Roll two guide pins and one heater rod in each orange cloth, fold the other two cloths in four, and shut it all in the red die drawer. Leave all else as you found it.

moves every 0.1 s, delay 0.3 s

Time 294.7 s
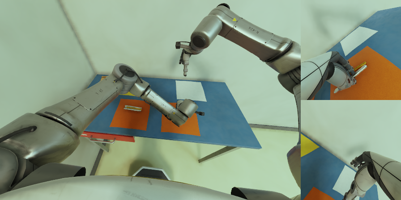C550 R548582379500600500510500599104t509490633i525612635m506613635r489613631e619544308 L556656347500600498486498401006t517460634i525438635m506439636r489440631e471569333 E506550

L499504499t500473488r500502499
Lt501473488
Lt501473489
Lt501473489
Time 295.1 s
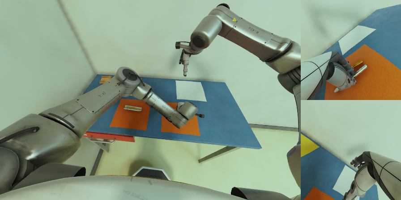C550 R547582379500600500510500599104t509490633i525612635m506613635r489613631e619544308 L557660347500600498486498401006t517461634i525439635m508439636r489439631e473571332 E506550

Lt500473489
Lt501473489
L498499499t501473489
L497499499t501473489
Lt501473489m498513493
Lt501473489
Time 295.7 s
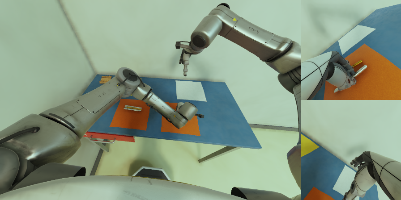C550 R548582379500600500510500599104t509490633i525612635m506613635r489613631e619544308 L557661347500600498486498401006t517461634i525439635m508439635r489439631e473572332 E506550

Lt501473489
Lt501473489
Lt500485495i499508497m499507496r500501500
Lt500499500i500501500m500501500r500501500
Lt500501500i500499500m500499500r500499500
hold
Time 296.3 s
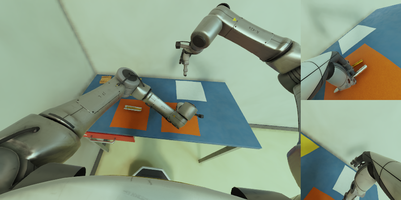C550 R548582379500600500510500599104t509490633i525612635m506613635r489613631e619544308 L556661347500600498486498401006t517461634i525439635m507439635r489439631e472572332 E506550

Lt500500499i500499499m500499499r500498500
Li500499500m500499500r500498500
Lt500503500i500495500m500496500r500495500
Lt499506500i500493501m500493500r500493500
